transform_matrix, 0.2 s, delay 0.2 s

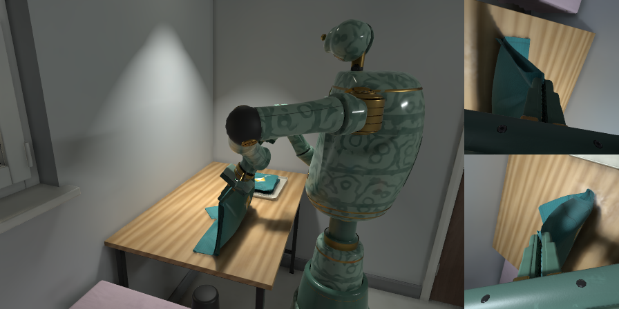R 397 -216 332, 57 -6 -82, -74 -47 -48, 4. L 433 143 243, 57 -6 -82, 81 -8 58, 3. Base. Camera 158 1057 704, 24 -92 -30, -97 -26 2
right matrix: 0.358 -0.742 0.566 0.397 -0.882 -0.468 -0.056 -0.216 0.306 -0.480 -0.822 0.332; gripper: 0.004
left matrix: 0.099 0.813 0.574 0.433 0.995 -0.081 -0.057 0.143 0.000 0.577 -0.817 0.243; gripper: 0.003
base: 0.000 0.000 0.000

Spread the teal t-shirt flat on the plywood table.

right matrix: 0.379 -0.775 0.506 0.370 -0.884 -0.464 -0.049 -0.213 0.273 -0.429 -0.861 0.306; gripper: 0.006
left matrix: 0.100 0.852 0.514 0.407 0.995 -0.086 -0.051 0.145 0.001 0.516 -0.856 0.216; gripper: 0.000
